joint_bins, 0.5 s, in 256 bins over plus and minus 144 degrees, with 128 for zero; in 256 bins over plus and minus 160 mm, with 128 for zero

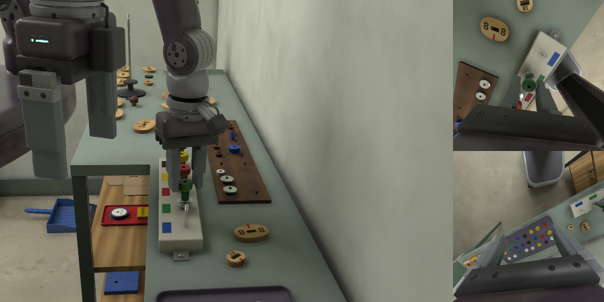R joints 5 -6 21 113 0 52 -5, 353 -216 264, 0 0 -100, 0 100 0, 94. L joints -17 18 35 104 1 23 143, 376 88 80, -1 0 -100, -81 -59 1, 33. Torso joints 682. Base. Camera 572 -602 442, -17 91 -39, 98 20 5

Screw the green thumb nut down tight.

128 128 128 128 128 128 128 255 128 128 128 128 127 128 109 57 128 128 128 128
